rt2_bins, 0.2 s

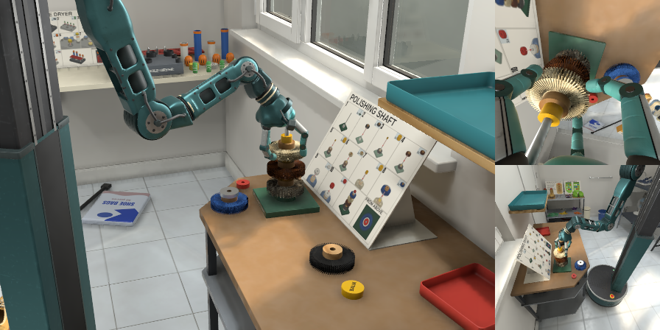R 425 277 166, 7 15 -99, -100 -4 -8, 84, tips 0 -64 152, 20 11 148, -55 32 152. Base. Camera 578 -1120 749, -15 90 -40, 99 16 0

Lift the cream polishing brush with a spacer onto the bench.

0 128 128 128 128 128 128 137 128 128 128 129 129 129 127 129 128 128 128 128
